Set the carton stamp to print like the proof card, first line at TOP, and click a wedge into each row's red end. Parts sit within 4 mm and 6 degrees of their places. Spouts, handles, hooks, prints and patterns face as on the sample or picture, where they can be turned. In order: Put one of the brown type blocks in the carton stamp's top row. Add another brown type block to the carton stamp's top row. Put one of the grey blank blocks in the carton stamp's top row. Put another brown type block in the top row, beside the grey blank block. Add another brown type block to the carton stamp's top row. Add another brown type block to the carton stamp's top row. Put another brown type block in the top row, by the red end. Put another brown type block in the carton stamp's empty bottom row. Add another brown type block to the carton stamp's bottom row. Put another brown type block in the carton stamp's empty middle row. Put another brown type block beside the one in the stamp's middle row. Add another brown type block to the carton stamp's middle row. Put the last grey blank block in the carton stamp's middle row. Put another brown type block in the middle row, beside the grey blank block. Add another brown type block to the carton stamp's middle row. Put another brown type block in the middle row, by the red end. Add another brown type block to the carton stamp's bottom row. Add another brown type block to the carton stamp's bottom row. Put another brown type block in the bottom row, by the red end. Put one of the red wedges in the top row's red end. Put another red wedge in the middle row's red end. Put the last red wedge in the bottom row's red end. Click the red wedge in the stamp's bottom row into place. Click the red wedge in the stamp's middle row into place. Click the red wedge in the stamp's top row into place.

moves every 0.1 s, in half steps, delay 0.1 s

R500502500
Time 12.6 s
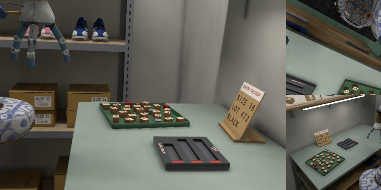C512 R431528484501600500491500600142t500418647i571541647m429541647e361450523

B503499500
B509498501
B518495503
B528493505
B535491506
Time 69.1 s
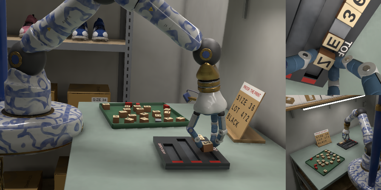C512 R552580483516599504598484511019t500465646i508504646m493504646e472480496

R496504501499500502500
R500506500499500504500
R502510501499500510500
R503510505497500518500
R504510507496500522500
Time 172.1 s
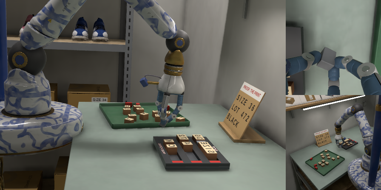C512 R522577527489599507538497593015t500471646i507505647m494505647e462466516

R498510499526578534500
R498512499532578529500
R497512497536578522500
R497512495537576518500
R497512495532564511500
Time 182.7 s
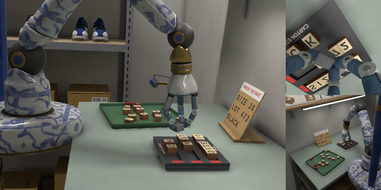C512 R533572496511599503589489545019t500465647i508504646m493505646e460465509

R525524443497542495500
R515526465499520496500
R506518483
hold
R500502500
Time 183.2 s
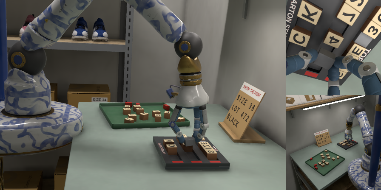C512 R539577482515599498598485511019t500465647i508504646m493505646e466471506

hold
R500504500
R502516501504500499500
R502528501509498498500
R501526498
R500516500
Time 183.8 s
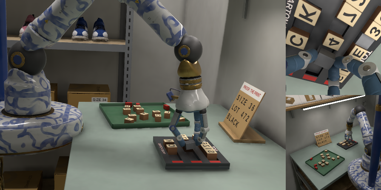C512 R540580482516599501598484511019t500465647i508504646m493505646e467472504

R498508499
R496506499
R498506499501500504500
R501506502499500510500
R505508503497500518500
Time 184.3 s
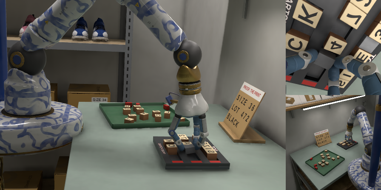C512 R539582482514599502598486511019t500465646i508505646m493505646e469474504

R504510507496500522500
R503508511498500514500
R501504513
R498500514
R498500516
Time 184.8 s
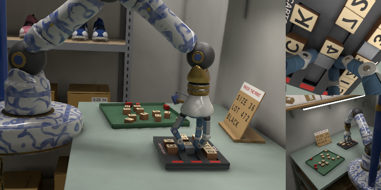C512 R540583484503600500599497511019t500465647i508505646m493505646e474478506

R498502516
R498502514
R498502514499500502500
R498502514
R501502511499500502500
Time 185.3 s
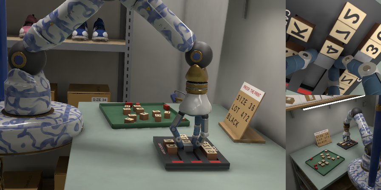C512 R539583488502600500599498511019t500465647i508505646m493505646e473477508

R503502505499500504500
hold
hold
hold
Rt500488500i499499501m500499501
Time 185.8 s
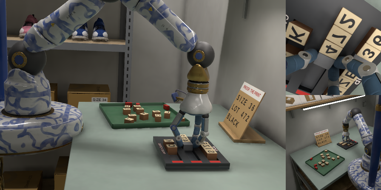C512 R540583489500600500599500511019t500464647i507504646m493504646e474478509

Rt500481499i499499502
Rt500477498i498499502
Rt500493499i499500500
Rt500506501
Rt500512501i500500497m501500499
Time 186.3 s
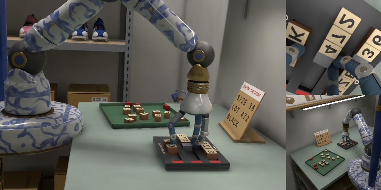C512 R540583489500600500599500511032t500445645i507504648m492504647e474478509

R500502500t500509501i500500498
Ri500500499
Rt500502500
hold
hold
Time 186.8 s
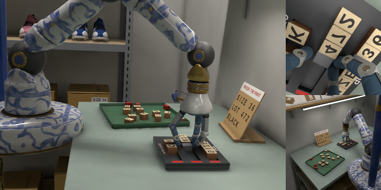C512 R540583489500600500599500511024t500456647i508504646m493504647e474478509

R502502501i499500500
R504498501
R501484504500498500500
R498468514500494500500
R499462545500486500500
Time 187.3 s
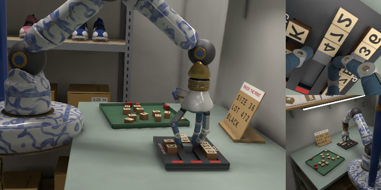C512 R540579491500600500599500513024t500457646i507504647m493504647e473476510

R503464577500478500500
R503478600500472500500
R502492612502470501500
R502500618502470501500
R503504616499470502500
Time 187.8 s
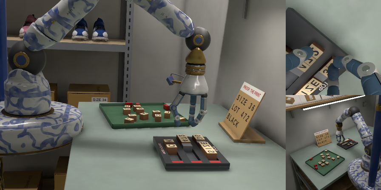C512 R540574514501600500594499535024t500457646i507504647m493504647e470472518

R502504618500468500500
R502504618500468500500
R502504618502470501500
R503506616502470501500
R501512608500472500500
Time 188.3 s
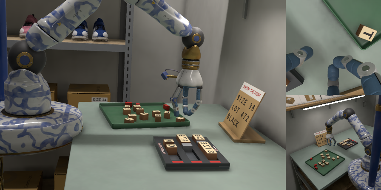C512 R541575547500600500580500561024t500457646i507504647m493504647e471474530

R502514594500478500500
R501520566502488501500
R500522539502494499500
R499514518
R498506506500500500500
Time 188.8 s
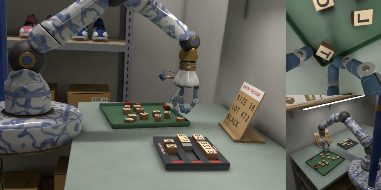C512 R541579566500600500570500571024t500457646i507504647m493504647e474480539

hold
hold
R501512498
R501520498
R501524498
